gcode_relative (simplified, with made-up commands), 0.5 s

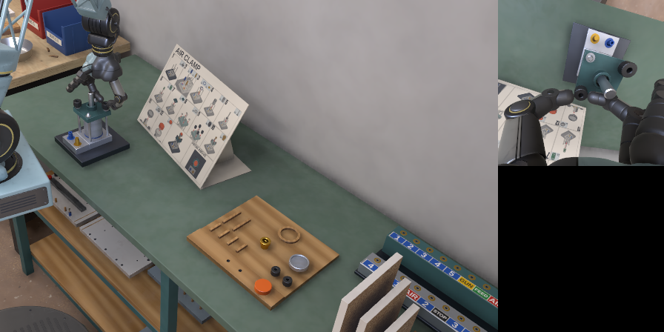R 463 288 164, 0 0 -100, -38 93 0, 22, tips 0 -24 158, 30 125 157, 0 21 160, -30 124 157. Camera -98 -1224 1187, 48 63 -61, 84 -54 10

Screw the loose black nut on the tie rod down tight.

G91 G1 X0.5 Y-0.1 Z0.0 A-0.1 B0.2 C-22.1 S2.0
M100 (thumb) 0.0 2.5 -1.7
M100 (index) 0.0 -3.9 2.9
M100 (middle) 0.0 -5.3 -2.6
M100 (ring) 0.0 -3.8 2.8
